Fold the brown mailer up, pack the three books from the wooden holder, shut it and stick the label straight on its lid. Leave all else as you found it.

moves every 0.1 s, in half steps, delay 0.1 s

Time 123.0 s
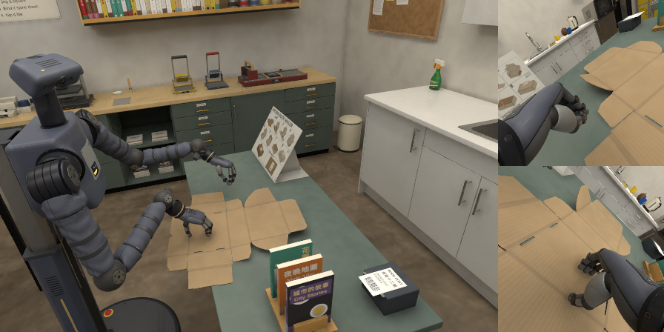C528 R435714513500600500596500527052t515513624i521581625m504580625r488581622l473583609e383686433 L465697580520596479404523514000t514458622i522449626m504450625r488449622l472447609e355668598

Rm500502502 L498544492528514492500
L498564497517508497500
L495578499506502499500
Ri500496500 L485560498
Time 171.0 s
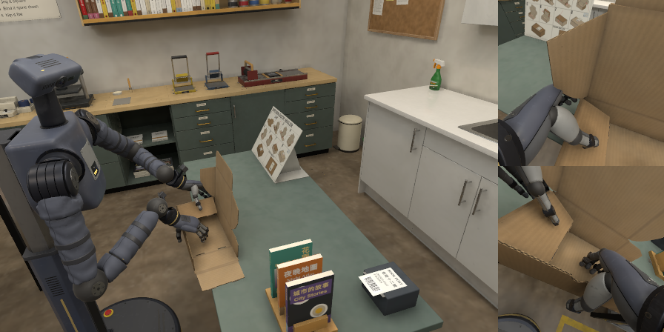C528 R430713505493599511596503527076t515501624i521591626m504593624r488586622l472588609e371687425 L443701546546579460445490417083t518504624i521407625m504405625r487405621l472405607e353662606

L498512501510490513500t499471500i499515500m500508500r500505500l500502501
L500512500510490513500t498473499i499513500m500507500r500505500l499503501
L499512498508492514500t498476497i500514500m500505500
L499510498508494514500t498484497i500515498m500507499r500503500
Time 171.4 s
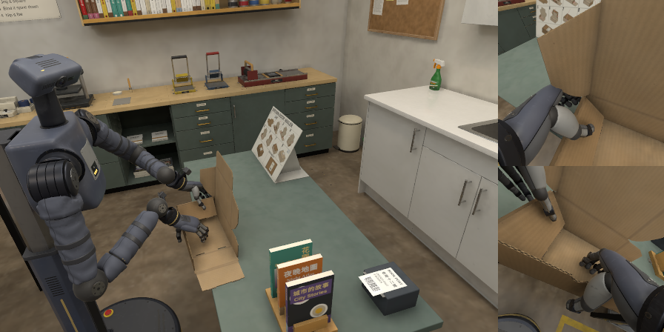C528 R430713505493599511596503527076t515501624i521591626m504593624r488586622l472588609e371687426 L442702547543585469452492412050t519481626i520417626m504414625r487412621l473411609e357664601

L499510498510494513500t499487496i500517498m500512499r500506500l500504500
L500510496510496513500t499499499i500505499m500503500r500502500l500502500
L500508496508496514500t500503502i500498501m500497501r500501500l500501500
L500508496508496514500t500505502i500496501m500493501r500497500l500498500
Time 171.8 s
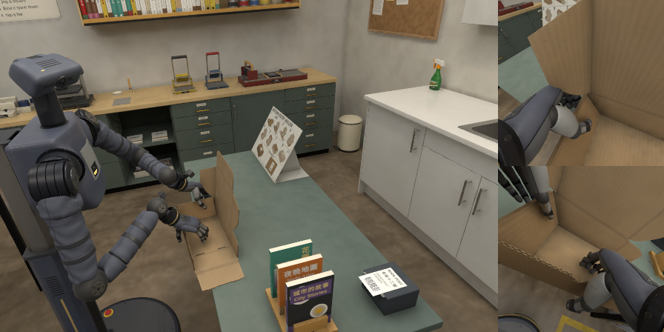C528 R430713505493599511596503527076t515501624i521591626m504593624r488586622l472588609e371687425 L442703547538589476457493410036t519473624i520421625m504422625r487416621l473414609e361666598

L500510496510496513500t499502501i500500501m500497500r500499500l500501500
L501510497510498513500t498501500i500500499m500498500r500499500l500499500e524498486
L502508499510498513500t498498500i500503500m500503500r500504500l500502500
L502508499512498512500t497497500i500503500m500505500r500506500l499503500
